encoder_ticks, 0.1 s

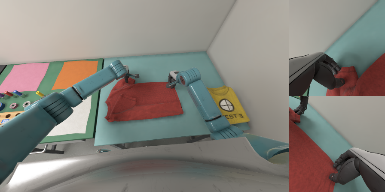R joints 18 16 -17 99 7 -71 20, 514 -218 16, 1 0 -100, 100 -1 1, 20, tips 15 29 125, 21 64 125, 4 64 125. L joints 55 12 -68 69 18 -63 59, 588 59 16, 1 -1 -100, -100 1 -1, 25, tips 15 -26 125, 21 -67 126, 4 -66 125. Torso joints 339. Base. Head -6 60. Camera 122 -7 578, 50 -5 -86, -10 -99 0
2255,2225,1859,3177,2123,1240,2273,20,15,29,125,21,64,125,4,64,125,2676,2182,1275,2831,2251,1333,2721,25,15,-26,125,21,-67,126,4,-66,125,339,0,0,2048,1981,2730

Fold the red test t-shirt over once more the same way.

2251,2225,1858,3176,2121,1243,2274,11,15,35,125,21,59,125,4,59,125,2671,2186,1274,2835,2250,1332,2723,16,15,-32,125,21,-60,126,4,-61,125,339,0,0,2048,1981,2730
